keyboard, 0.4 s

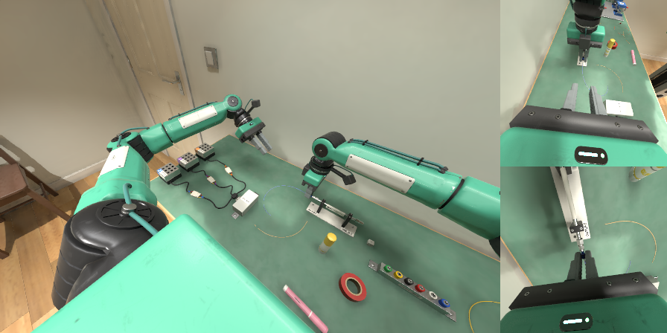R 217 490 385, -5 100 -4, -65 -6 -76, 8. L 61 382 511, 63 57 -54, -65 0 -76, 23. Base. Camera 557, 0 68 74, 100 0 0

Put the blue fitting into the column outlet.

R> a1 f1 s2 i17 l14 x8
